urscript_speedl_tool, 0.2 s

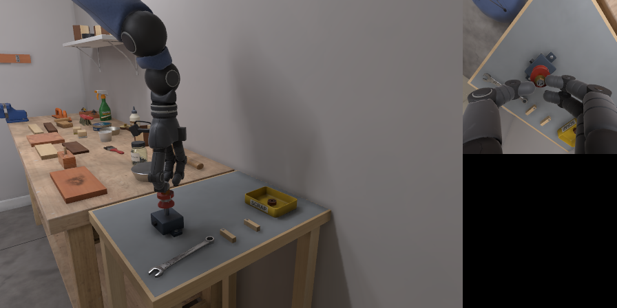R -155 292 671, -1 100 0, 17 0 99, 14, tips 0 -20 159, 15 18 161, -15 17 160. Base. Camera 405, 0 29 96, 100 -1 0

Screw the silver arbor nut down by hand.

speedl(in_tool([0.003, 0.010, 0.002, 0.03, 0.02, -1.54]), a=5)
rq_move(231)
set_thumb([0.000, 0.000, 0.000])
set_index([0.000, 0.000, 0.000])
set_middle([0.000, 0.000, 0.000])
set_base([0.000, 0.000, 0.00])
